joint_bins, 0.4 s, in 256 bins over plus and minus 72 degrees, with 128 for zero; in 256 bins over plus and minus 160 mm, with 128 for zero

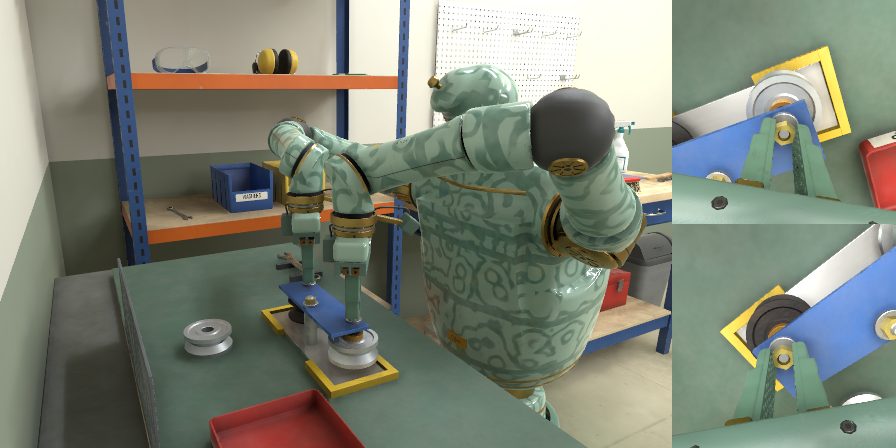R joints 125 26 -100 105 -101 102 -110, 462 -75 119, -1 1 -100, 43 90 0, 16. L joints 140 24 -118 107 146 -86 59, 464 95 119, 0 0 -100, 58 82 0, 16. Torso joints 235. Base. Camera 822 716 446, -45 -85 -26, -88 47 0

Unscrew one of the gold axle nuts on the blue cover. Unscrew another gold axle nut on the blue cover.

130 127 125 127 131 126 62 68 129 128 127 128 128 129 193 68 128 128 128 128
